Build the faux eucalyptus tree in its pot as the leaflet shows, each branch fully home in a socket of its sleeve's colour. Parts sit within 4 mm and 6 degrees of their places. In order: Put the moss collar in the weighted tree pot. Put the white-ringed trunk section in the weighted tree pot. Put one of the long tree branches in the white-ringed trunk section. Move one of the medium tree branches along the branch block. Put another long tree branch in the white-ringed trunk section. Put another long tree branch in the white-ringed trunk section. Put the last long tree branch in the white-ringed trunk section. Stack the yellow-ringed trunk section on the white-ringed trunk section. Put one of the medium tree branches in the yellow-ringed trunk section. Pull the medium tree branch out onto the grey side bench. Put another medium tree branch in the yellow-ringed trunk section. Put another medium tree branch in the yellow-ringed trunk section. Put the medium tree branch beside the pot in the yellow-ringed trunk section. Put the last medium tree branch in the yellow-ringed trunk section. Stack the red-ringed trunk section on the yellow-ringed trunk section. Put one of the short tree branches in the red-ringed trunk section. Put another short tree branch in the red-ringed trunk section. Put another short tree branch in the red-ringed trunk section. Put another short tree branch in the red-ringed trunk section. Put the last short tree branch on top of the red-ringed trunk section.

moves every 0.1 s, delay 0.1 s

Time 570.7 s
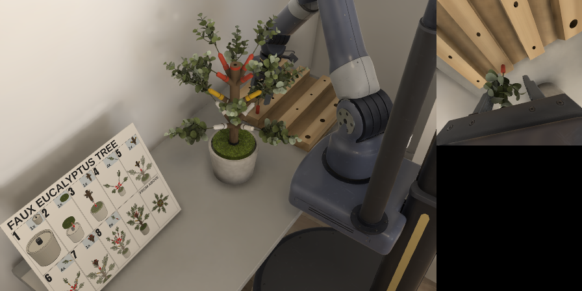C545 R533766565481597486561500421057e564639532

R500500500500500500490
R501500500500500500490
R501499500500500500490
R501496499
R500491499
R500483499
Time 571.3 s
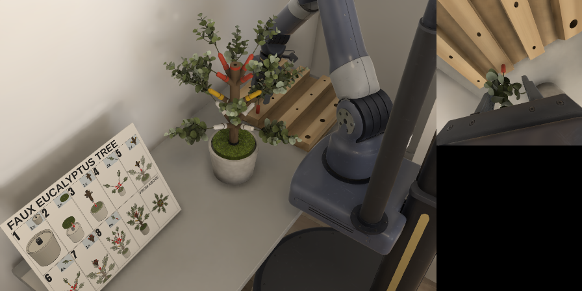C545 R533765565481597486561500421055e565638531

R500475500501500501500
R496463504503499502500
R492454509506499504500
R489445511510499505500
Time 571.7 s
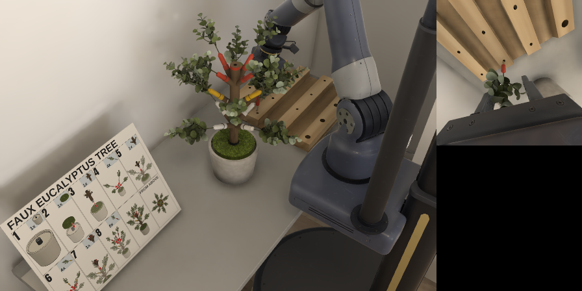C545 R532755565480597488562503421055e568633525

R488437511512499507500
R488432509513499508500
R489433505513499508500
R491433501514499508500
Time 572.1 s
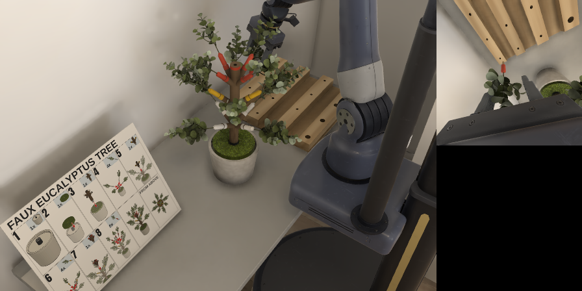C545 R527729570471596504562522424055e576623507

R494432497514499508500
R496434492512498508500
R496437487511498507500
R494442480508497506500
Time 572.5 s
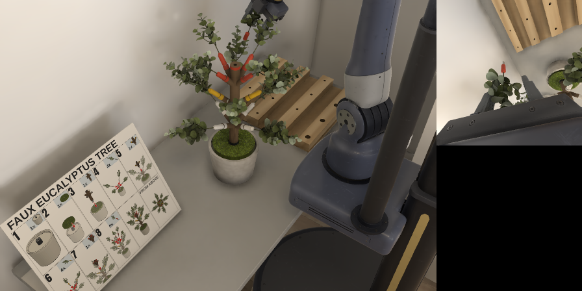C545 R524696568459588524559546433055e588617482

R491451474504495504500
R487461467500494502500
R485468460496492500500
R483476451491490497500
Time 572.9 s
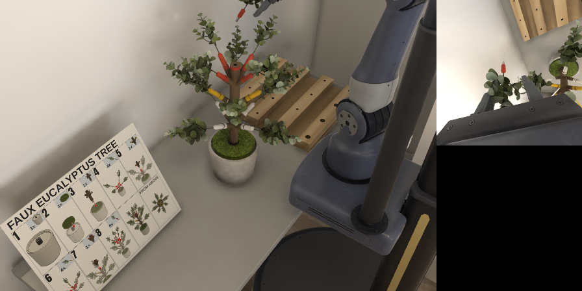C545 R520678557453584526560552439055e594617473

R482482445487489493500
R484489440484489489500
R488492436482488485500
R494492439484488483500
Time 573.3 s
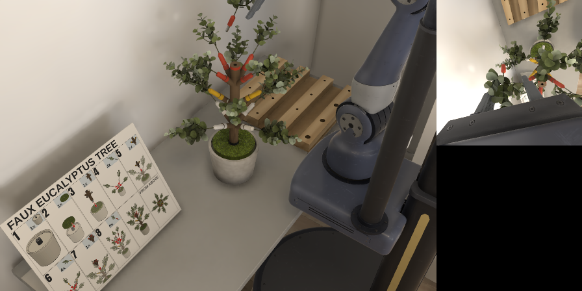C545 R512669531462592502575532442055e596617474

R499491447487490483500
R503492460490493486500
R503495474494495490500
R502497486496497494500
